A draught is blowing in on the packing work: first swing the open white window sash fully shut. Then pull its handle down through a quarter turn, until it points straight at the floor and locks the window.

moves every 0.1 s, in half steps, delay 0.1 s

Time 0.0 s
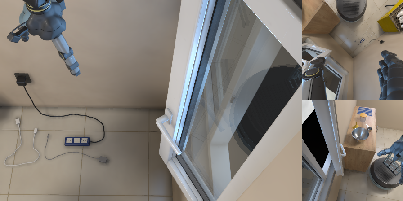C562 R438728412500600500429500570152t500408676i530590678m500590678r470590678e380597334

hold
R503502497503504497500t500503500i500497500m500497500r500497500
R509506493507510494500t500507500i500493500m500493500r500493500
R516512487513518488500t500510500i500490500m500490500r500490500
R522516483517524483500t500510499i500490499m500490499r500490499
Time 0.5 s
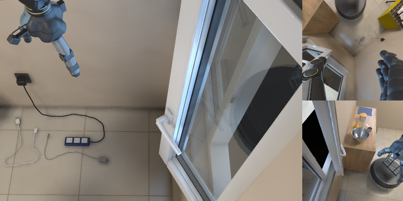C562 R440729411504600504434500575145t500415677i530583679m500583679r470583679e378596332

R528520478521526480500t500509499i500490499m500490499r500490499
R530522477522528481500t500507500i500490500m500490500r500490500
R535524477522528481500t500507500i500490500m500490500r500490500
R537524476522528481500t500507500i500489500m500489500r500489500
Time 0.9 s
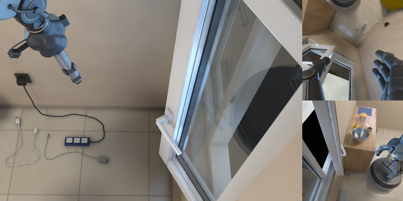C562 R447734407519597516449496586122t500424676i530570678m500570678r470570678e374594328

R542526473522528481500t500507500i500489500m500489500r500489500
R546528470524528481500t500508499i500489500m500489500r500489500
R551532468524528483500t500508499i500489500m500489500r500489500
R553534467525528484500t500509499i500488500m500488500r500488500
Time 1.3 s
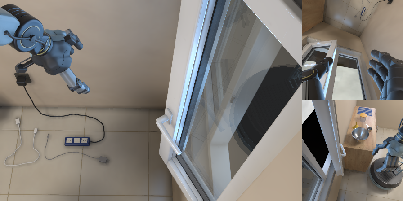C562 R456739401534590526466487593100t500433676i530556678m500556678r470556678e374594328

R559538465527528485500t500509500i500488500m500488500r500488500
R562540462528526487500t500510500i500488500m500488500r500488500
R567540455530526488500t500511500i500489500m500489500r500489500
R570542452530526488500t500510500i500489500m500489500r500489500
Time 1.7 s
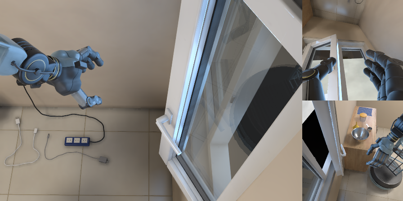C562 R468747394547581535481471594075t500444676i530542678m500542678r470542678e380597331

R567542453531522491500t500510500i500495500m500495500r500495500
R565542454533520493500t500511500i500496500m500496500r500496500
R564540452534520494500t500512500e591538498
R561542448537518493500t500503500i500499500m500499500r500499500
